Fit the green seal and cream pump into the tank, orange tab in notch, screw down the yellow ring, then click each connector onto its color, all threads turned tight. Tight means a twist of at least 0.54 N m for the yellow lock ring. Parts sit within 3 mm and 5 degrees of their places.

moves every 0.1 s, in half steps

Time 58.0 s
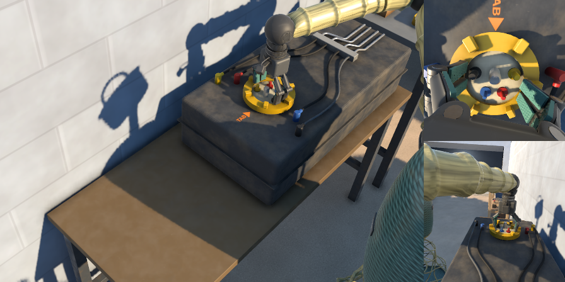C547 R558778564500600500455500589105e672709602

R499500498500600500500e499494498
R499498498500602500500
R500500500500600500500
R500500500500600500500
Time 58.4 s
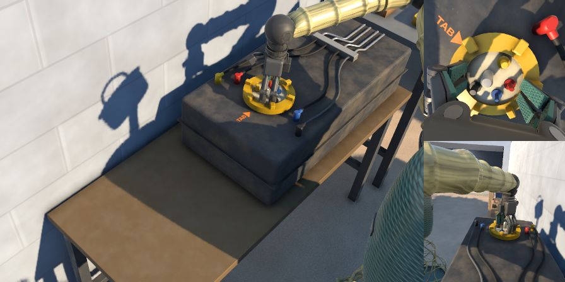C547 R558778564500600500530500595105e672707601

R501498498500600500500
R499500498500600500500
R499500498500602500500
R500498500501600498500e497486495
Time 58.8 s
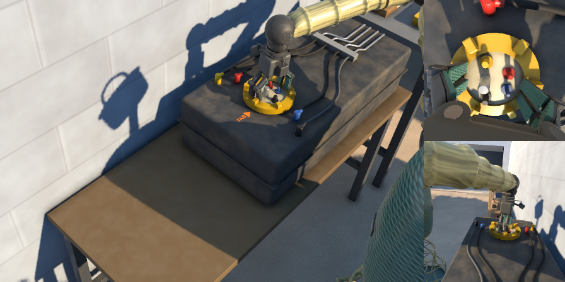C547 R558778563500600500589500546105e672703600

R500498500500600500500
R500500500500600500500
R501500498500594500500
R499500498500582500500
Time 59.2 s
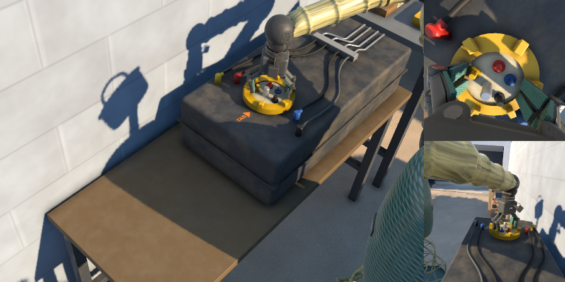C547 R558778564500600500597500476105e672699599

R499500498500570500500e497488495
R500498500500558500500
R500498500500546500500
R501500498500536500500
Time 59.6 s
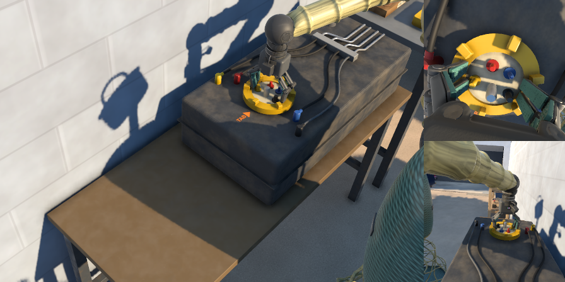C547 R558778564499600500579500439104e671697598

R501500498501526498500
R501500498501520498500
R500500500500516500500
R500500500500514500500
